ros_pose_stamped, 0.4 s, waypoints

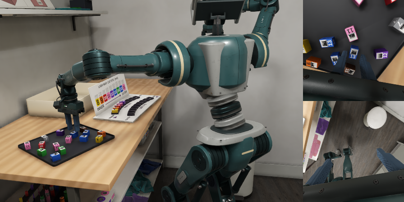R 416 -296 1136, 0 0 -100, 0 -100 0, 110. L 258 578 866, 0 -1 -100, 84 54 0, 31. Base. Camera -886 775 1314, 85 -43 -29, -46 -89 -4
right_pose: {position: {x: 0.4160, y: -0.2962, z: 1.1356}, orientation: {x: -1.000, y: 0.000, z: 0.000, w: 0.000}}
right_gripper: {position: 0.1100}
left_pose: {position: {x: 0.2578, y: 0.5775, z: 0.8660}, orientation: {x: 0.481, y: 0.877, z: -0.005, w: 0.004}}
left_gripper: {position: 0.0313}
base: {forward: 0.0000, left: 0.0000, turn_left: 0.000}

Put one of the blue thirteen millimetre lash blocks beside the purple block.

right_pose: {position: {x: 0.4160, y: -0.2961, z: 1.1357}, orientation: {x: -1.000, y: 0.000, z: 0.000, w: 0.000}}
left_pose: {position: {x: 0.2573, y: 0.5778, z: 0.8497}, orientation: {x: 0.481, y: 0.877, z: -0.004, w: 0.004}}
